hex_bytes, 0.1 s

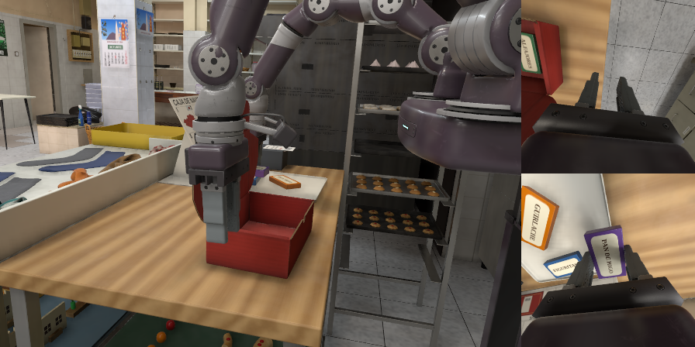R -12 262 1105, 0 100 1, -31 1 -95, 54. L -43 211 511, 6 100 -2, -30 0 -95, 34. Base. Camera 347, 1 25 97, 100 -4 0

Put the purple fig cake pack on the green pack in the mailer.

8F988E7C37F97F88008AC800800800800800800A31800800800
